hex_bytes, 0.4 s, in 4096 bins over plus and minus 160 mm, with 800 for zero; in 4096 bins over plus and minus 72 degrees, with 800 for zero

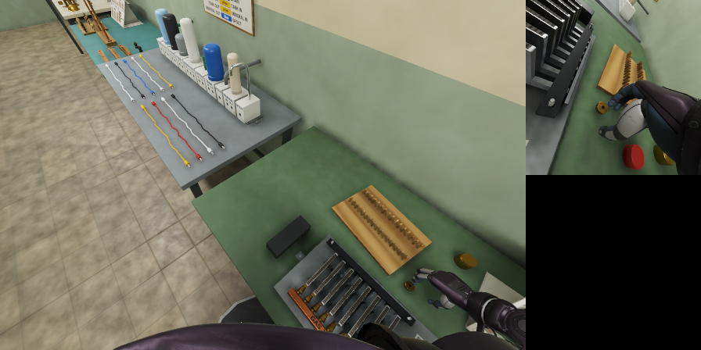R 424 616 74, 0 100 0, -30 0 95, 36, tips 13 15 104, 20 63 105, 5 64 105, -8 34 55, -18 33 50. Base. Camera 655, 0 80 59, 100 0 0

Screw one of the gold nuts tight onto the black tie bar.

86787F85080580083B8D5800800800800800800800800800800800800800800800800800800
